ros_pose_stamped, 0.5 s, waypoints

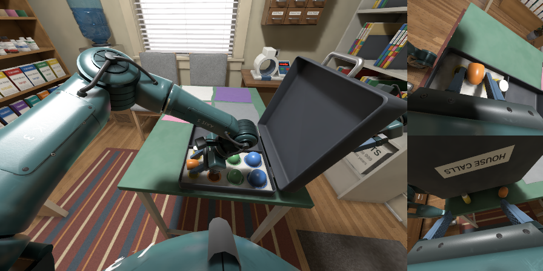R 479 -358 138, 1 77 -63, 100 -1 0, 110. L 407 70 40, 7 66 -75, 97 14 22, 43. Base. Head 6 40. Camera 114 8 420, 76 7 -65, 10 -100 0
right_pose: {position: {x: 0.4792, y: -0.3577, z: 0.1380}, orientation: {x: -0.643, y: -0.635, z: -0.304, w: 0.302}}
right_gripper: {position: 0.1100}
left_pose: {position: {x: 0.4073, y: 0.0697, z: 0.0398}, orientation: {x: -0.583, y: -0.731, z: -0.299, w: 0.189}}
left_gripper: {position: 0.0433}
base: {forward: 0.0000, left: 0.0000, turn_left: 0.000}
head: {pan: 0.098, tilt: 0.701}

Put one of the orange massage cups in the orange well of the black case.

left_pose: {position: {x: 0.4074, y: 0.0696, z: 0.0400}, orientation: {x: -0.583, y: -0.731, z: -0.299, w: 0.188}}
left_gripper: {position: 0.0373}
base: {forward: -0.0002, left: 0.0001, turn_left: 0.000}
